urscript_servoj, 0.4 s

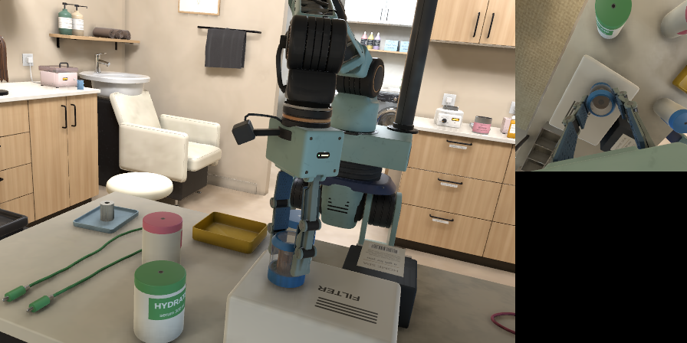R joints 14 65 39 51 -37 74 -119, 697 22 1003, 0 0 -100, -69 -73 0, 52. Torso joints 446. Base. Camera 1230 146 1275, -91 -31 -28, -35 93 9
servoj([0.2397, 1.1262, 0.6851, 0.8921, -0.6380, 1.2917, -2.0850])
rq_move(158)
set_torso([0.446])
set_base([0.000, 0.000, 0.0000])

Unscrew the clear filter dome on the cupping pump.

servoj([0.2316, 1.1289, 0.6805, 0.8791, -0.6315, 1.3013, -2.0642])
rq_move(137)
set_base([0.000, 0.000, 0.0001])
